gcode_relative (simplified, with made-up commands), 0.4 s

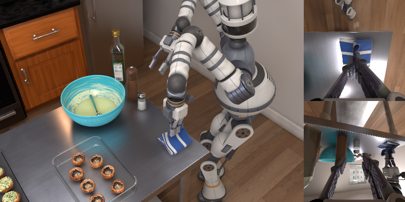R 362 113 143, 42 73 -53, -87 50 0, 44. L 268 410 64, 0 0 -100, -70 71 0, 2. Camera 260 1241 961, 8 -74 -67, -99 -11 0

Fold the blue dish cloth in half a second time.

T1 G91 G1 X1.3 Y-1.1 Z0.4
T2 G91 G1 X2.3 Y-2.6 Z-3.8 A0.0 B0.0 C0.0 S0.0
